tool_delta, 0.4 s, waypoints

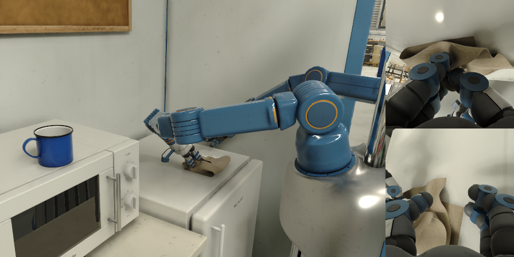R 99 498 1401, -76 64 -5, 36 49 80, 44, tips 0 -34 116, 15 33 117, -15 33 118. L 24 528 1248, 63 74 23, -53 20 82, 0, tips 0 4 116, 19 -5 118, -17 -9 120. Camera 1426, 1 31 95, 100 -5 0

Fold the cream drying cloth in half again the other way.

R500500501500500500499t500500500i500500500m500500499 L492493496498504497500t500484488i496512493m502515491
